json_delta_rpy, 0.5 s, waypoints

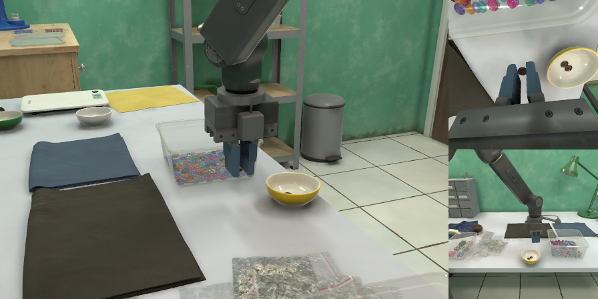R 458 227 63, 5 0 -100, 0 -100 0, 13. Camera -156 472 334, 88 -32 -35, -34 -94 -1

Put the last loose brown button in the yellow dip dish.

{"arm": {"position": {"x": -24.7, "y": -80.8, "z": -5.7}, "rotation": {"roll": -0.2, "pitch": 0.1, "yaw": 0.0}, "grip": 0.00}}
